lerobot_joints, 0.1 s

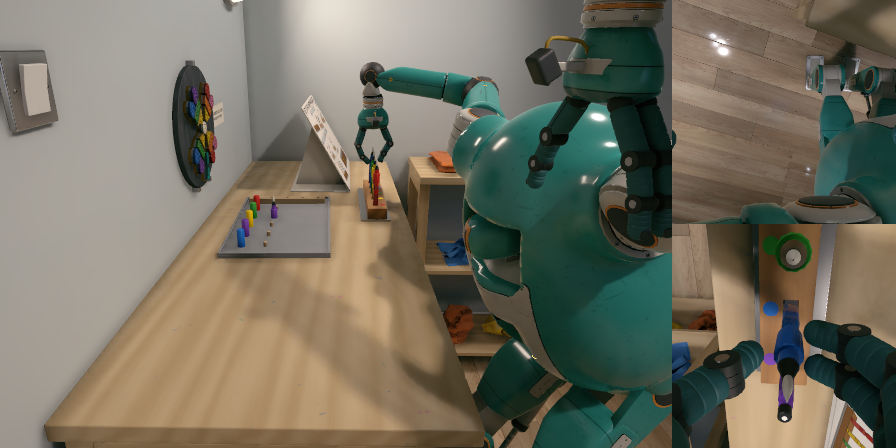R joints -58 64 86 96 -80 100 161, 125 -679 130, -4 1 -100, 98 -18 -4, 23, tips 0 -21 145, 12 20 147, -12 20 147. L joints 169 106 -82 131 -35 116 -17, 242 285 310, 0 0 -100, 0 -100 0, 126, tips 0 75 145, 12 -74 147, -12 -74 147. Torso joints 362. Base. Camera 580 645 441, -23 -91 -35, -97 25 0
{"right_j1.pos": -58.1, "right_j2.pos": 63.7, "right_j3.pos": 86.4, "right_j4.pos": 95.8, "right_j5.pos": -80.4, "right_j6.pos": 99.7, "right_j7.pos": 161.3, "right_grip.pos": 19, "right_thumb_x.pos": 0.0, "right_thumb_y.pos": -20.8, "right_thumb_z.pos": 145.2, "right_index_x.pos": 11.5, "right_index_y.pos": 19.6, "right_index_z.pos": 146.8, "right_middle_x.pos": -11.5, "right_middle_y.pos": 19.7, "right_middle_z.pos": 146.9, "left_j1.pos": 169.4, "left_j2.pos": 105.6, "left_j3.pos": -81.9, "left_j4.pos": 130.8, "left_j5.pos": -34.7, "left_j6.pos": 115.5, "left_j7.pos": -17.3, "left_grip.pos": 100, "left_thumb_x.pos": 0.0, "left_thumb_y.pos": 75.1, "left_thumb_z.pos": 145.4, "left_index_x.pos": 11.5, "left_index_y.pos": -74.0, "left_index_z.pos": 146.6, "left_middle_x.pos": -11.5, "left_middle_y.pos": -74.0, "left_middle_z.pos": 146.6, "t1.pos": 362.5, "forward.pos": 0.0, "left.pos": 0.0, "turn_left.pos": 0.0}

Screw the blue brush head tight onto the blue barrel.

{"right_j1.pos": -57.8, "right_j2.pos": 63.6, "right_j3.pos": 87.0, "right_j4.pos": 96.0, "right_j5.pos": -80.9, "right_j6.pos": 100.4, "right_j7.pos": 151.6, "right_grip.pos": 19, "right_thumb_x.pos": 0.0, "right_thumb_y.pos": -20.8, "right_thumb_z.pos": 145.5, "right_index_x.pos": 11.5, "right_index_y.pos": 19.7, "right_index_z.pos": 146.2, "right_middle_x.pos": -11.5, "right_middle_y.pos": 19.4, "right_middle_z.pos": 146.9, "left_j1.pos": 169.4, "left_j2.pos": 105.6, "left_j3.pos": -81.9, "left_j4.pos": 130.8, "left_j5.pos": -34.7, "left_j6.pos": 115.5, "left_j7.pos": -17.3, "left_grip.pos": 100, "left_thumb_x.pos": 0.0, "left_thumb_y.pos": 75.1, "left_thumb_z.pos": 145.4, "left_index_x.pos": 11.5, "left_index_y.pos": -74.0, "left_index_z.pos": 146.6, "left_middle_x.pos": -11.5, "left_middle_y.pos": -74.0, "left_middle_z.pos": 146.6, "t1.pos": 362.5, "forward.pos": -0.1, "left.pos": -0.1, "turn_left.pos": 0.0}
